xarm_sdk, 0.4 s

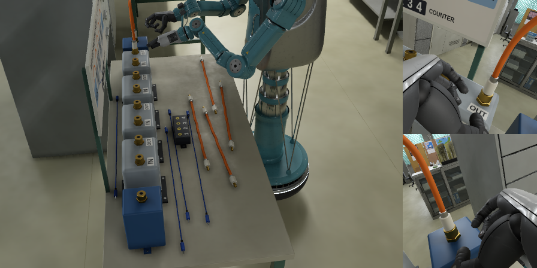R 574 -188 217, 64 57 -52, 70 -71 9, 22, tips 17 21 106, 17 73 107, 6 44 73. L 573 -22 239, 62 -59 -51, -71 -71 -4, 22, tips 17 -22 107, 17 -73 107, 6 -43 73. Base. Camera 591 1816 1204, -10 -77 -63, -99 13 -1
right.set_servo_cartesian([573.6, -187.6, 217.4, 170.7, -58.2, 52.6])
right.set_gripper_position(194)
right.move_thumb(16.9, 21.3, 106.1)
right.move_index(16.6, 72.7, 107.4)
right.move_middle(6.3, 43.8, 72.9)
left.set_servo_cartesian([573.3, -22.1, 238.6, -175.4, -59.3, -49.0])
left.set_gripper_position(192)
left.move_thumb(16.7, -21.6, 106.8)
left.move_index(16.5, -73.3, 107.3)
left.move_middle(6.3, -43.3, 73.0)
base.move(0.0, 0.0, 0.0)

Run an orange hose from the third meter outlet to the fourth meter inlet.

right.set_servo_cartesian([567.5, -187.8, 216.4, 170.8, -58.1, 52.5])
right.set_gripper_position(196)
right.move_thumb(16.8, 21.5, 106.1)
right.move_index(16.7, 72.5, 107.5)
right.move_middle(6.3, 44.0, 73.8)
left.set_servo_cartesian([567.5, -22.2, 238.2, -175.8, -59.2, -48.7])
left.set_gripper_position(196)
left.move_thumb(16.8, -21.0, 106.0)
left.move_index(16.3, -73.1, 107.2)
left.move_middle(6.3, -43.1, 73.8)
base.move(-0.1, 0.0, 0.0)
